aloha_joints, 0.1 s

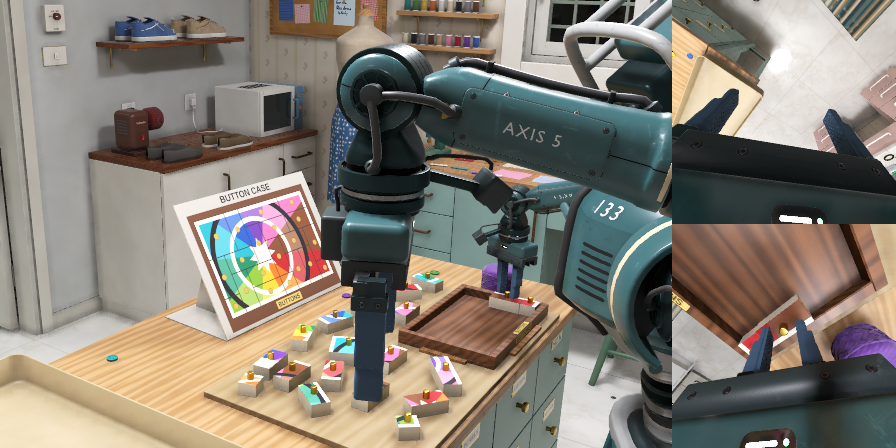R joints 103 121 -118 95 -99 73 -63, 166 -635 924, 0 0 -100, 65 -76 0, 30. L joints -4 122 18 91 123 -101 11, 372 451 1290, 0 0 -100, 0 100 0, 110. Torso joints 488. Base. Camera 328 1016 1569, 13 -95 -30, -99 -15 2
[-0.073, 2.129, 0.321, 1.587, 2.142, -1.761, 0.187, 1.00, 1.789, 2.113, -2.067, 1.660, -1.720, 1.278, -1.105, 0.28, 0.488, 0.000, 0.000, 0.000]

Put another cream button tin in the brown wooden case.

[-0.077, 2.131, 0.323, 1.585, 2.143, -1.760, 0.186, 1.00, 1.779, 2.077, -2.022, 1.652, -1.700, 1.315, -1.083, 0.28, 0.488, 0.000, 0.000, 0.000]
